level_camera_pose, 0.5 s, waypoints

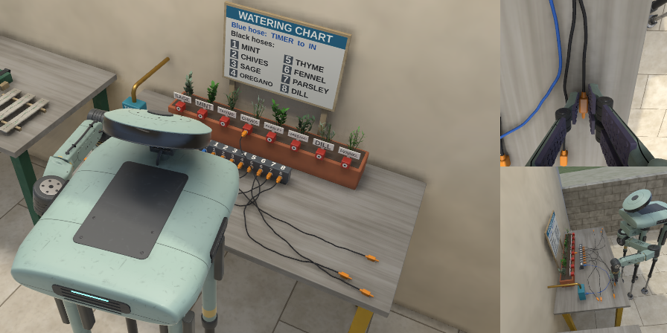R -436 1293 1340, 0 100 0, -40 0 -92, 13. Base. Camera 1320, 4 67 74, 100 -6 0
R391823585500600500460500408013 B500500500

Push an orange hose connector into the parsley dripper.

R392809585500600500450500413000
